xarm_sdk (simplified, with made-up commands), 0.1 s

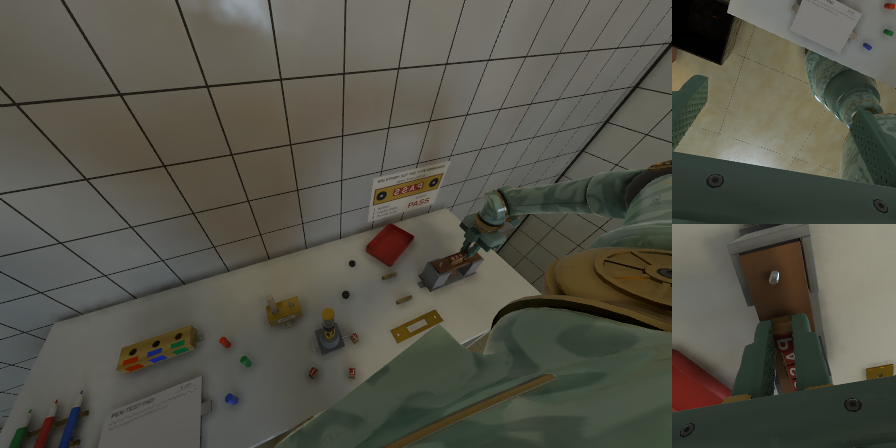R 264 -645 903, 1 0 -100, -98 18 -1, 15. L 341 457 1450, 0 0 -100, 0 -100 0, 110. Base. Head -31 45. Camera 103 -42 1487, 60 -37 -71, -52 -85 0
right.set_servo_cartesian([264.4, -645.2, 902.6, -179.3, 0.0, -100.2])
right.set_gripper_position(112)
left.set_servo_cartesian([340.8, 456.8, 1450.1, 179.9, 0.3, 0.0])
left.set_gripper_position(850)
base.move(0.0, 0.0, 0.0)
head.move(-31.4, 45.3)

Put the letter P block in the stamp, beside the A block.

right.set_servo_cartesian([263.4, -643.4, 897.2, -179.4, 0.1, -100.2])
right.set_gripper_position(0)
left.set_servo_cartesian([340.9, 456.8, 1450.0, 179.9, 0.3, 0.0])
